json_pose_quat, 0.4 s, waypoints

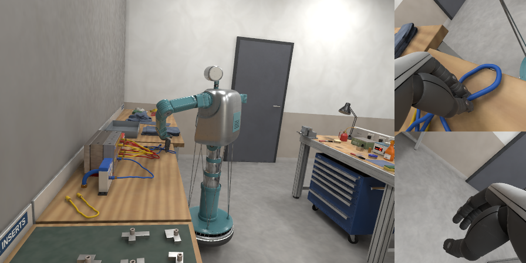R 275 -505 238, 0 0 -100, 35 -94 0, 28, tips 15 25 124, 21 69 125, 4 68 125. L 315 232 20, -1 -1 -100, -19 98 0, 0, tips 15 -37 125, 21 -49 125, 5 -51 126. Base. Camera -729 1932 633, 41 -88 -22, -90 -44 8
{"right": {"position": [0.275, -0.505, 0.238], "rotation": [0.001, -0.984, -0.176, 0.002], "gripper": 0.028, "thumb": [0.015, 0.025, 0.124], "index": [0.021, 0.069, 0.125], "middle": [0.004, 0.068, 0.125]}, "left": {"position": [0.315, 0.232, 0.020], "rotation": [0.007, 0.095, -0.995, 0.002], "gripper": 0.000, "thumb": [0.015, -0.037, 0.125], "index": [0.021, -0.049, 0.125], "middle": [0.005, -0.051, 0.126]}, "base": [0.000, 0.000, 0.000]}

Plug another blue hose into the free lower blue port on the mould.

{"right": {"position": [0.274, -0.505, 0.238]}, "left": {"position": [0.334, 0.239, 0.173], "rotation": [0.074, 0.235, -0.969, 0.017], "thumb": [0.021, -0.081, 0.100], "index": [0.018, -0.022, 0.110], "middle": [0.005, -0.036, 0.117]}}
